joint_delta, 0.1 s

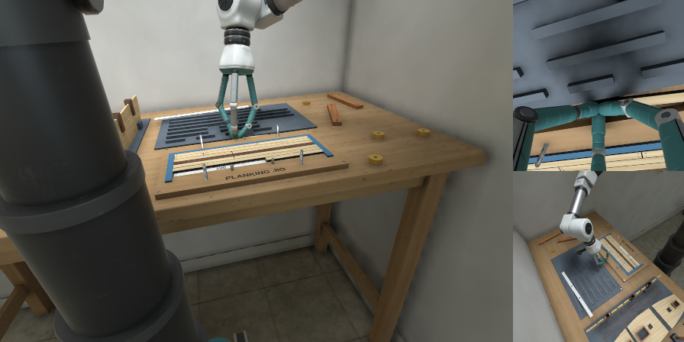R joints 41 52 -70 93 -105 77 -9, 365 -205 835, -24 14 -96, -70 -71 7, 0, tips 0 -5 199, 4 4 200, -6 3 199. Torso joints 528. Base. Camera -242 -130 1070, 86 -17 -49, -23 -97 -6

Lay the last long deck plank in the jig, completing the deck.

R494528505493514492465500t500504498i495496498m505498499 B500500500
